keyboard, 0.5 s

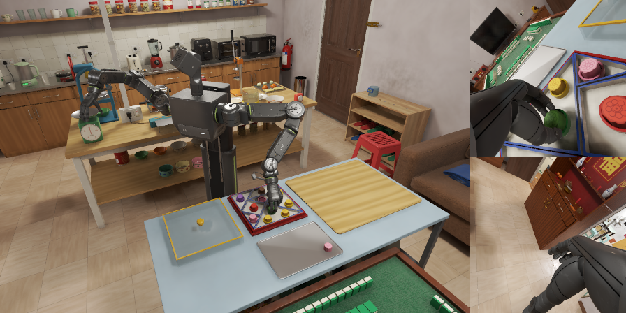R -746 534 1374, 0 100 0, -44 0 -90, 81, tips 13 -10 103, 18 89 104, 3 90 105, -11 90 102, -24 88 86. L 135 894 1038, 0 100 0, -18 0 98, 26, tips 12 -18 105, 20 -57 105, 5 -56 106, -8 -35 51, -18 -34 46. Base. Camera 934, -2 50 86, 100 4 0

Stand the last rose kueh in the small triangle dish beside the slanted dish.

L> d3 r13 s2 z15 thumb 1 10 0 index 0 -11 0 middle 0 -12 0 ring 0 0 2 little -1 0 1
